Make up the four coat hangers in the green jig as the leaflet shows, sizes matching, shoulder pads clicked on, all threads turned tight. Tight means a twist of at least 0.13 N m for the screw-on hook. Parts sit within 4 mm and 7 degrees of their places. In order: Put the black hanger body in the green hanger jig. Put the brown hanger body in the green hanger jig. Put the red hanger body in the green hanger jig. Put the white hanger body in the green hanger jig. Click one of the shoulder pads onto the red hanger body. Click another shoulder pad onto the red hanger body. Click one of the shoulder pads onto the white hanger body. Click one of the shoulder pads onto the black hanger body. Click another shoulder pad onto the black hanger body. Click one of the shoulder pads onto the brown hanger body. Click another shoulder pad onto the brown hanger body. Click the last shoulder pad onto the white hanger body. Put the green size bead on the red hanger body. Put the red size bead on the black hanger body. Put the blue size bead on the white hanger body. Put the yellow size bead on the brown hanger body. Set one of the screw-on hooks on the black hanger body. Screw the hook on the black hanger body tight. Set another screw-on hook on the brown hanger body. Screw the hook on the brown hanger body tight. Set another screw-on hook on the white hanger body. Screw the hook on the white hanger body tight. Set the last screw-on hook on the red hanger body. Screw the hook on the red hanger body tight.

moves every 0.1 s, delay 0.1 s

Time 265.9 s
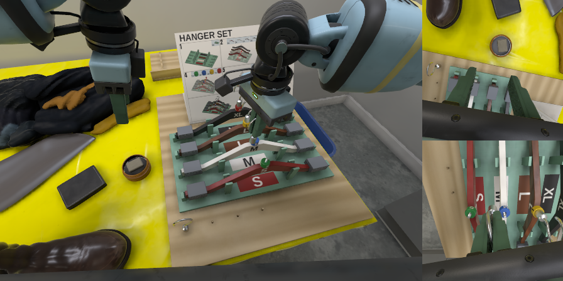C553 R526583323500600499458501591004e597534295 L457566319479598495478500598049e399514286 E498552

R510498515
R504500506 L500500500
R501500502500499500500
R500500500
hold
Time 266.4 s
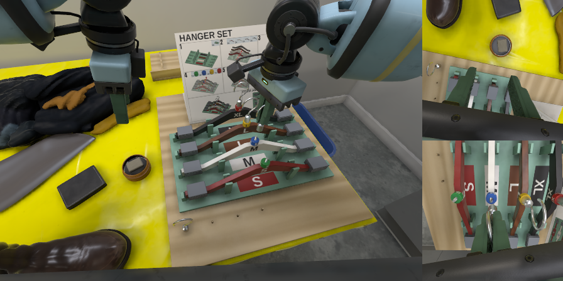C553 R530581329500600500455500589004e599532294 L457566319479598495478500598049e399514286 E498552

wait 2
R498504498
R497508497
R497510497
R498509498
R499509499
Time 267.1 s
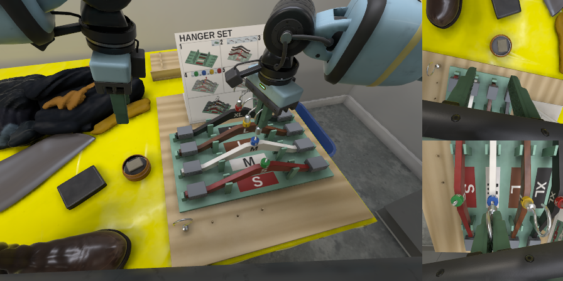C553 R529584328500600500455500589004e598534294 L457566319479598495478500598049e399514286 E498552

R500508500
R500506500
R500505500
hold
hold
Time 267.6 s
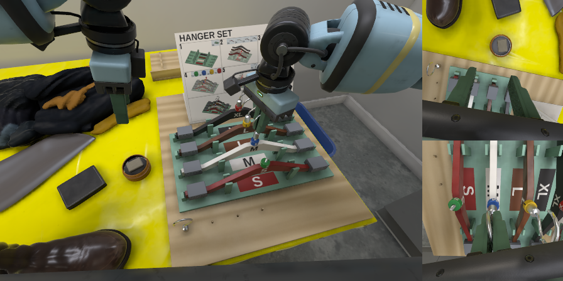C553 R529588328500600500455500589004e598536294 L457566319479598495478500598049e399514286 E498552

R500500500
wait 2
R500503500
R500506500500502499500
R500505500500511499500
R500502500500524500500
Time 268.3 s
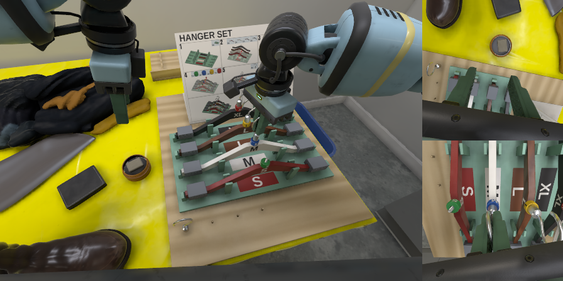C553 R529589328500600500458500591004e598536295 L457566319479598495478500598049e399514286 E498552

R500502500500540500500
R500502500500552499500e500497500
R500502500500558499500
R500502500500560500500
R500502500500560499500e499496500
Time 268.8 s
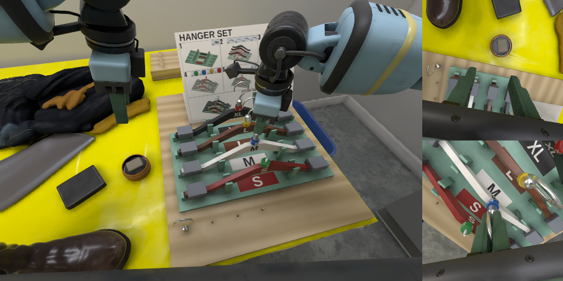C553 R529589328500600500550500587004e598535294 L457566319479598495478500598049e399514286 E498552

R500502500500559499500
R500502500501559499500
R500502500501560499500
R500502500500560500500e500498500
R500502500500559499500
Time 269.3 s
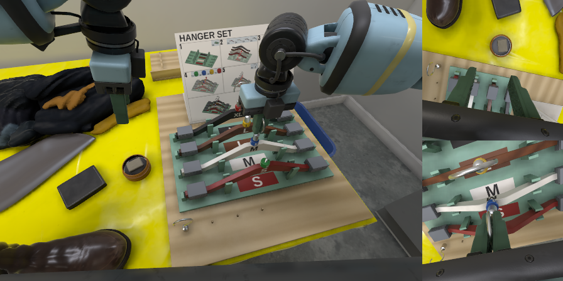C553 R529590328500600500600500506004e598534294 L457566319479598495478500598049e399514286 E498552

R500502500500559499500
R500502500500559499500e501496499
R500502500500559499500
R500502500500560499500
R500502500500560499500
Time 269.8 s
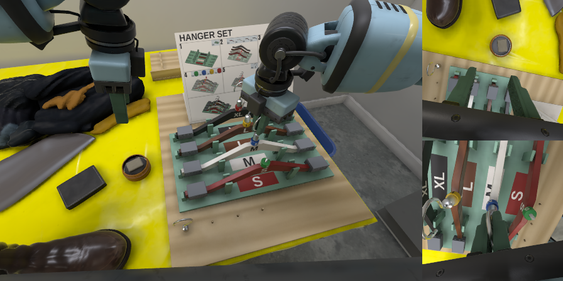C553 R529589328500600500552500414004e598532294 L457566319479598495478500598049e399514286 E498552

R500502500500555499500e499496500
R500502500500535499500
hold
R501502500500502500500
hold
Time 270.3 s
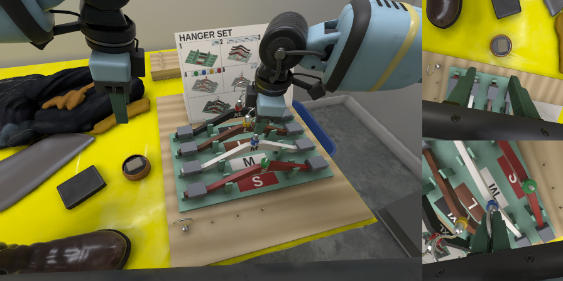C553 R529589328500600500490500401004e598531294 L457566319479598495478500598049e399514286 E498552

hold
R500500500500500500500
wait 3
R500501500500499500540
R501502500500497500540
R501502500500494500540
R500500500500490500535
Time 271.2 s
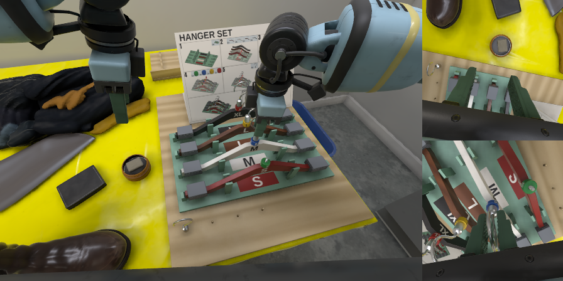C553 R529590327500600500492500400029e598531294 L457566319479598495478500598049e399514286 E498552

R500500500500481500500
R500500500500471500500
R500500500500459500500
R500500500500449500500
R500500500500444500500
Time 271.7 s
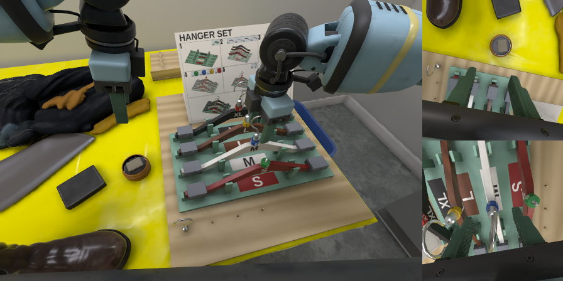C553 R529590327500600500535500406057e598532294 L457566319479598495478500598049e399514286 E498552

R500500500500443500500e500500500
R500500500500444500500
R499500500499444501500
R500500500499443501500
R500500500500443500500
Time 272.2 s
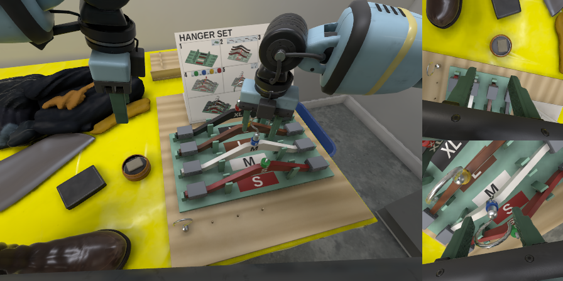C553 R529590328500600500600500494057e598534294 L457566319479598495478500598049e399514286 E498552

R500501500500444500500e500500500
R500500500500444501500
R500499500500443501500
R500500500500443500500
R500500500500444500500
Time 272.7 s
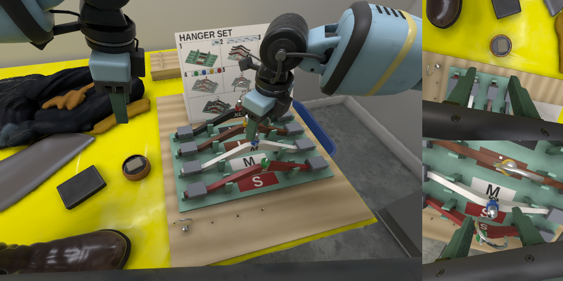C553 R529590327500600500564500577057e599535294 L457566319479598495478500598049e399514286 E498552

R500501500499444500500e500500500
R500501500499443500500
R500500500500443501500
R500500500500444501500
R500500500500444500500
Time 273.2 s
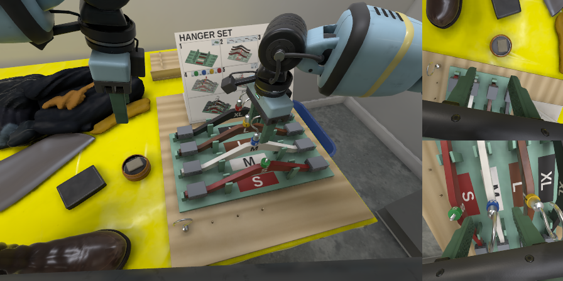C553 R529590327500600500455500589057e599537294 L457566319479598495478500598049e399514286 E498552

R500500500500443500500
R500500500499443500500e500499500
R500500500499444500500
R500500500500444501500
R500500500500443501500
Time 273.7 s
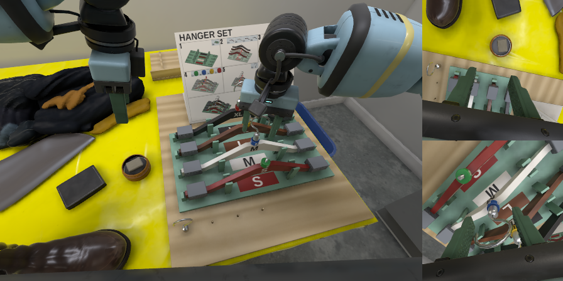C553 R529590327501600500401501516057e598537295 L457566319479598495478500598049e399514286 E498552

R500500500500443500460
R500500500500444500460e500500500
R500500500499448500460
R500500500500469500463
R500500500500493500500
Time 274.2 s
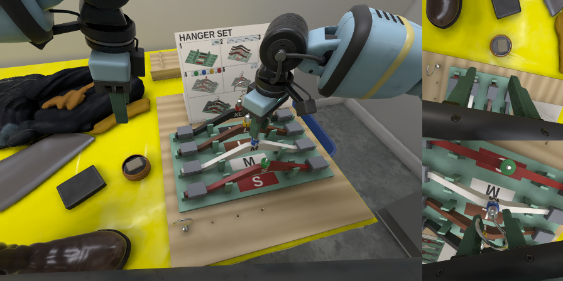C553 R529590327500600500435500424023e598538294 L457566319479598495478500598049e399514286 E498552

R500500500500512500500
R500500500500525500500
R500500500500540500500e500498500
R500500500500551500500
R500500500500556499500
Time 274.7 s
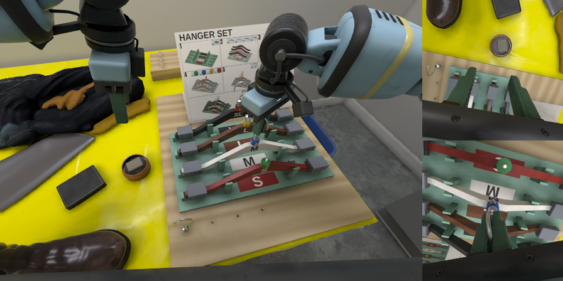C553 R529590327500600500417500444004e598538294 L457566319479598495478500598049e399514286 E498552

R500500500500558499500e499496500
R500500500500558499500
R500500500500557499500
R500500500500557499500
R500500499501558499500e500496500
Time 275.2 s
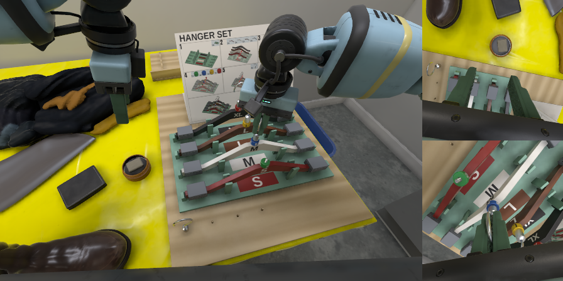C553 R529590328500600500410500544004e598538295 L457566320479598495478500598049e399514286 E498552

R500500499501558499500
R500500500500557499500
R500500500500557499500
R500500500500558499500e499494500
R500500500500558499500
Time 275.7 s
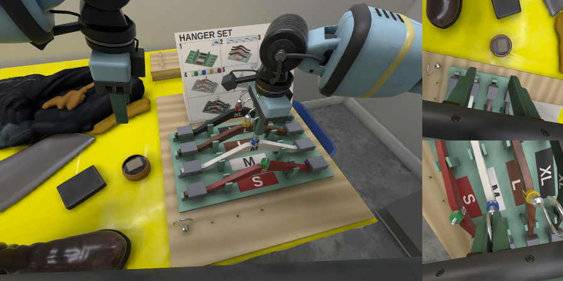C553 R529590328500600500495500600004e599537294 L457566319479598495478500598049e399514286 E498552

R500499500500557499500
R500500500500557499500
R500500499500558499500
R500499499500558499500e500497500
R500499500500557499500
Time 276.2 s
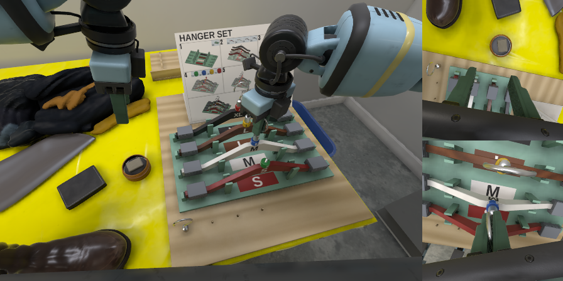C553 R529590328500600500585500552004e599536294 L457566319479598495478500598049e399514286 E498552

R500499500500557499500
R500499500500558499500e499495500
R500500500500558500500
R500500500500558500500
R500499500500558500500e499496500
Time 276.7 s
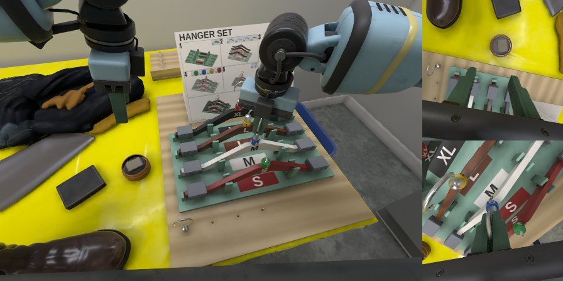C553 R529590327500600500587500450004e598533294 L457565319479598495478500598049e399514286 E498552

R500499500500557500500
R500499500500557500500
R500500499500554499500e499496500
R500500500500534499500
R500499500500512500500
